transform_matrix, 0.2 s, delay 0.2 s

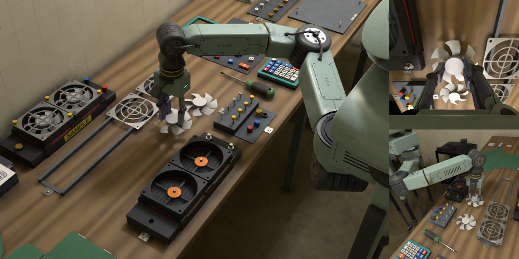R 711 -22 69, 1 0 -100, 100 7 1, 40. Base. Camera 20 813 1025, 43 -59 -68, -80 -60 1
matrix: -0.065 0.998 0.007 0.711 0.998 0.065 0.001 -0.022 0.001 0.007 -1.000 0.069; gripper: 0.040
base: 0.000 0.000 0.000

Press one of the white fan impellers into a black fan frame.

matrix: -0.066 0.998 0.005 0.663 0.998 0.066 0.000 0.038 0.000 0.005 -1.000 0.097; gripper: 0.031
